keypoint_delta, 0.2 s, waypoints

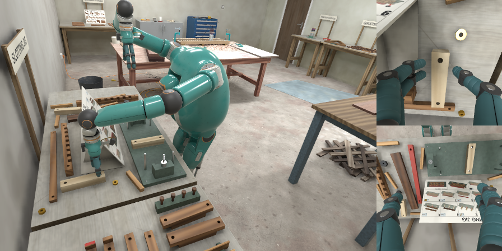R -273 321 1126, 0 100 0, 42 0 -91, 126, tips 0 -75 146, 12 74 147, -12 74 147. L -324 653 716, 0 100 3, 44 3 -90, 46, tips 0 32 145, 12 -31 147, -12 -31 147. Base. Camera 721, 4 51 86, 100 -8 0

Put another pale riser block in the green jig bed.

R500500500 L500505501502500494498500502i500501500m500500500
